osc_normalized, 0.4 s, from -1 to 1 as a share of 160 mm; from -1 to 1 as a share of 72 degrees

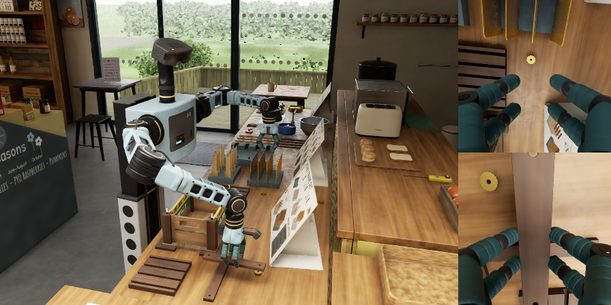R 463 -280 871, 0 0 -100, 9 -100 0, 27, tips 18 -22 130, 19 22 130, -19 22 130, -19 -22 130. L 343 419 1021, 0 0 -100, 97 26 0, 31, tips 19 23 131, 19 -23 131, -19 -24 131, -19 24 131. Base. Camera 902 -1318 1676, -38 86 -35, 91 40 0

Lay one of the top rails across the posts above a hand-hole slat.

[-0.001, 0.003, -0.003, 0.000, 0.000, 0.000, 0.77, 0.000, 0.000, 0.000, 0.000, 0.000, 0.000, 0.000, 0.000, 0.000, 0.000, 0.000, 0.000, 0.001, 0.003, -0.002, 0.000, 0.000, 0.000, 0.46, 0.000, 0.000, 0.000, 0.000, 0.000, 0.000, 0.000, 0.000, 0.000, 0.000, 0.000, 0.000, -0.126, 0.164, -0.179]
